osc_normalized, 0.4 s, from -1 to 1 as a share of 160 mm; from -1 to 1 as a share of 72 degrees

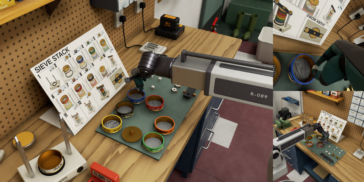R 704 24 65, -7 -12 -99, 86 -51 0, 0, tips 15 39 122, 16 62 122, 7 32 71, -8 29 64, -17 31 56. Base. Camera 179 751 794, 46 -62 -64, -80 -60 0

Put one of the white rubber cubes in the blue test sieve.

[-0.022, 0.057, -0.032, -0.005, 0.003, -0.051, 1.00, 0.000, 0.000, 0.000, 0.000, 0.000, 0.000, 0.000, 0.000, 0.000, 0.000, 0.000, 0.000, 0.000, 0.000, 0.000, 0.000, 0.000, 0.000]
